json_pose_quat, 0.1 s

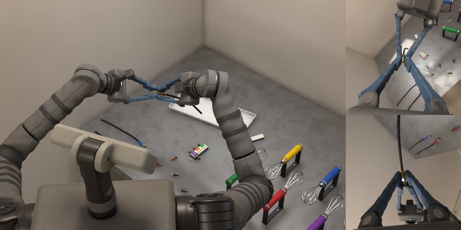R 658 -130 279, 53 65 -55, -77 9 -64, 10. L 647 -97 297, 38 -75 -55, -81 2 -59, 8. Camera -781 -170 1515, 73 0 -68, -3 -100 -4
{"right": {"position": [0.658, -0.130, 0.279], "rotation": [0.477, -0.675, 0.563, 0.007], "gripper": 0.010}, "left": {"position": [0.647, -0.097, 0.297], "rotation": [0.077, 0.517, -0.712, 0.469], "gripper": 0.008}}

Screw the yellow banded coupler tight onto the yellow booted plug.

{"right": {"position": [0.658, -0.129, 0.279], "rotation": [0.477, -0.675, 0.563, 0.006], "gripper": 0.000}, "left": {"position": [0.647, -0.097, 0.298], "rotation": [-0.082, 0.255, -0.842, 0.468], "gripper": 0.000}}
